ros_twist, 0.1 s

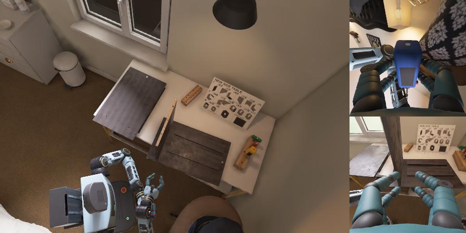R 422 44 1050, 49 76 -42, 84 -54 0, 30, tips 18 -23 131, 19 23 131, -19 23 131, -19 -23 131. L 347 -151 873, 29 -92 26, 95 30 0, 34, tips 19 25 131, 19 -26 130, -19 -26 130, -19 24 131. Base. Camera 367 -158 2448, 16 37 -91, 97 -22 8

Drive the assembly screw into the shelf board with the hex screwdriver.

right_twist: {linear: {x: 0.005, y: -0.007, z: -0.010}, angular: {x: 0.00, y: 0.00, z: 0.00}}
right_gripper: {position: 0.030}
right_thumb: {thumb_x: 0.000, thumb_y: 0.000, thumb_z: 0.000}
right_index: {index_x: 0.000, index_y: 0.000, index_z: 0.000}
right_middle: {middle_x: 0.000, middle_y: 0.000, middle_z: 0.000}
right_ring: {ring_x: 0.000, ring_y: 0.000, ring_z: 0.000}
left_twist: {linear: {x: -0.007, y: 0.000, z: -0.008}, angular: {x: 0.00, y: 0.00, z: 0.00}}
left_gripper: {position: 0.019}
left_thumb: {thumb_x: 0.000, thumb_y: 0.000, thumb_z: 0.000}
left_index: {index_x: 0.000, index_y: 0.000, index_z: 0.000}
left_middle: {middle_x: 0.000, middle_y: 0.000, middle_z: 0.000}
left_ring: {ring_x: 0.000, ring_y: 0.000, ring_z: 0.000}
cmd_vel: {linear: {x: 0.000, y: 0.000}, angular: {z: 0.00}}
